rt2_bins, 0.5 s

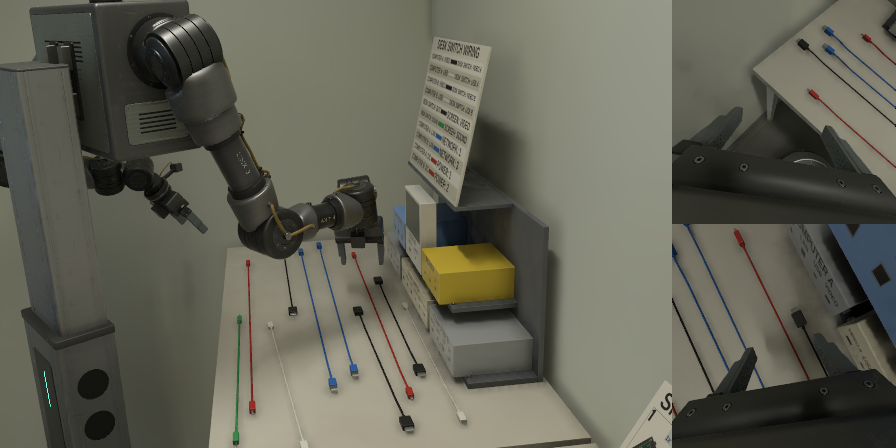R 560 -114 881, 31 29 -91, 69 -72 0, 80. L 333 320 929, 62 0 -79, 0 -100 0, 110. Base. Camera -509 -1403 1486, 58 76 -29, 78 -62 -5

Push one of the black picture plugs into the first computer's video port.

0 128 128 128 128 128 128 162 128 128 128 128 128 128 0 128 128 128
